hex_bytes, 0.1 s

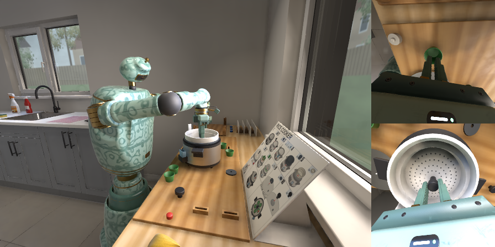R 80 287 882, 0 100 0, 18 0 -98, 24. L 137 382 1278, 0 100 0, 87 0 -49, 9. Base. Camera 457, -1 24 97, 100 3 0

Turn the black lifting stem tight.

8008008008007FEAAEE5D800800800800800800EA1800800800
